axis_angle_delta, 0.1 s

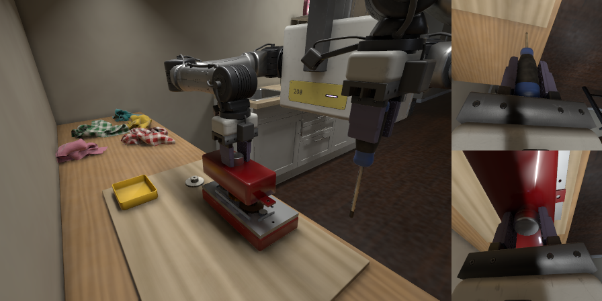R 450 42 191, 0 0 -100, -100 3 0, 37. L 406 303 317, 0 0 -100, -100 3 0, 29. Base. Camera 761 436 427, -53 -75 -40, -80 59 -3

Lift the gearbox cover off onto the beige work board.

right position: 4.3 -0.1 0.4; rotation: 0.08 -0.80 -0.60 0.1; gripper: 0.0
left position: 0.1 0.0 0.1; gripper: 0.0
base: 0.0 0.0 0.0
